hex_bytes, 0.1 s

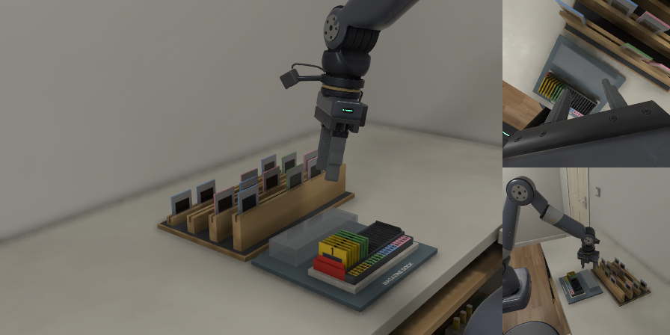R 116 316 887, -16 98 -8, -11 6 99, 56. Base. Camera 458, -1 33 94, 100 3 0

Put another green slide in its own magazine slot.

83586A7E77DD7CC8ED7CC800800800
